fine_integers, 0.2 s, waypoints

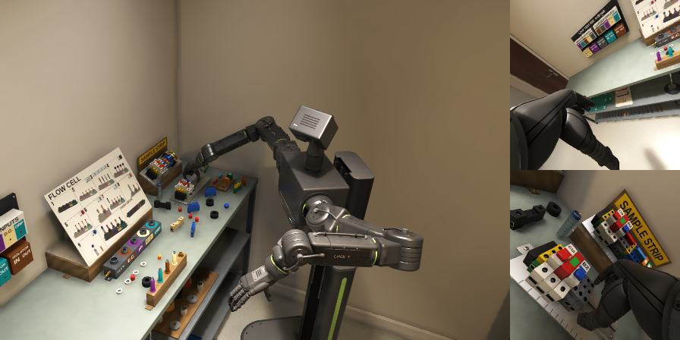R 421 -607 70, -7 -12 -99, 88 -48 0, 36, tips 12 6 104, 12 72 105, 6 36 62, -8 34 54, -18 33 49. L 363 465 351, 0 0 -100, -100 0 0, 81, tips 13 10 103, 18 -89 104, 3 -90 105, -11 -90 102, -24 -88 86. Base. Camera 589 1232 1193, -22 -84 -49, -97 21 8
42051,-60727,6990,26425,15627,-1816,3583,1242,599,10409,1230,7242,10533,558,3642,6179,-844,3383,5448,-1816,3306,4930,36293,46516,35068,22194,-22197,-28,8060,1260,1032,10331,1775,-8902,10426,334,-8951,10525,-1057,-9013,10209,-2368,-8785,8575,0,0,0

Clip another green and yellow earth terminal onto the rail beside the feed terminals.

38141,-59882,7990,24432,18708,-1376,3897,1239,393,10409,1231,7535,10533,559,3645,6196,-877,3409,5431,-1790,3318,4946,36256,46504,35089,22205,-22203,-9,8060,1260,1032,10331,1775,-8902,10426,334,-8951,10525,-1057,-9013,10209,-2368,-8785,8575,17,24,9
